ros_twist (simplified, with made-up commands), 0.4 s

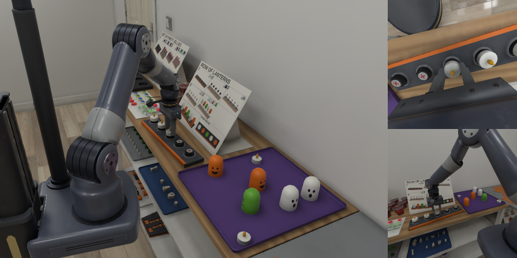R 369 401 53, 0 0 -100, -26 97 0, 37. Base. Camera 108 -792 738, 26 84 -48, 96 -28 2

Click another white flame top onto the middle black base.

twist: {linear: {x: -0.002, y: 0.000, z: -0.036}, angular: {x: 0.00, y: 0.00, z: 0.00}}
gripper: {position: 0.028}
cmd_vel: {linear: {x: 0.000, y: 0.000}, angular: {z: 0.000}}
